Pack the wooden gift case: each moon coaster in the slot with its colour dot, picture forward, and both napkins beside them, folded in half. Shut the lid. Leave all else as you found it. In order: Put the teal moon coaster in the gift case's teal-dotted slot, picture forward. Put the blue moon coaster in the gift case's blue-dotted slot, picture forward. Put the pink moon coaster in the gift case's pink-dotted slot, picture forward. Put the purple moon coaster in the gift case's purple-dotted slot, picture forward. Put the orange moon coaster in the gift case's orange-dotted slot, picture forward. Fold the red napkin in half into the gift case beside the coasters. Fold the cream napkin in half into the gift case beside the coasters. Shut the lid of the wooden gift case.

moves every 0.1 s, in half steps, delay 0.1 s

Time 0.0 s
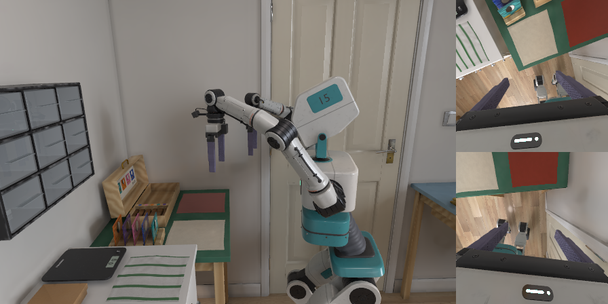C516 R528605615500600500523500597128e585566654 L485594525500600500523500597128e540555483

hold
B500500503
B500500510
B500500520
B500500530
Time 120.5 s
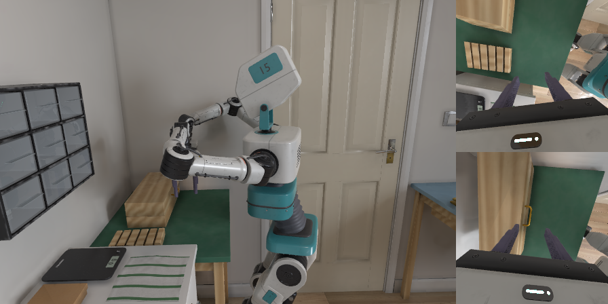C516 R435626605482598511598518500070e506549644 L452624527500600500594500535070e459567452

hold
hold
hold
hold
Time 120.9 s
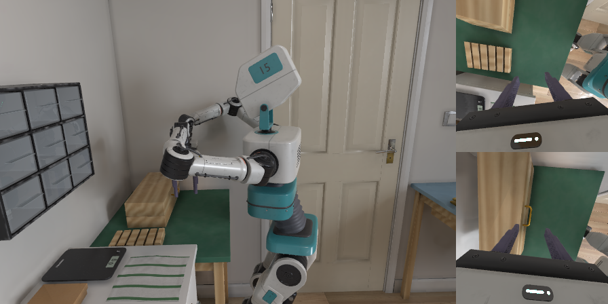C516 R435626605482598511598518500070e506549644 L452624527500600500594500535070e459567452

done
